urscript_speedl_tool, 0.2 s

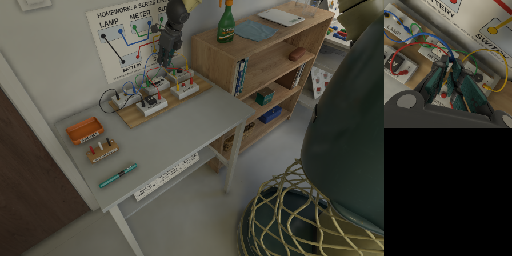R -122 497 895, -31 94 16, 51 2 86, 10. Base. Camera 647, 0 72 70, 100 0 0

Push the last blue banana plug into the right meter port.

speedl(in_tool([0.003, 0.021, 0.005, 0.03, 0.10, -0.02]), a=5)
rq_move(255)
set_base([0.000, 0.000, 0.00])
